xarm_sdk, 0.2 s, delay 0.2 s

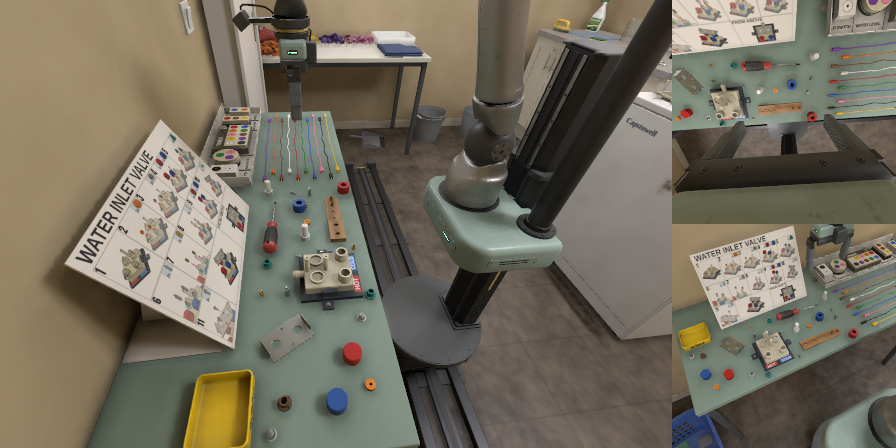R 509 -9 1134, 0 0 -100, 0 -100 0, 110. Base. Camera 515 647 1379, -11 -73 -67, -99 13 3
arm.set_servo_cartesian([508.8, -9.3, 1133.7, -180.0, 0.0, 0.0])
arm.set_gripper_position(850)
base.move(0.0, 0.0, 0.0)

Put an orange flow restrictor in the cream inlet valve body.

arm.set_servo_cartesian([509.2, -9.5, 1133.6, -180.0, 0.0, 0.0])
base.move(1.0, 82.6, 0.1)
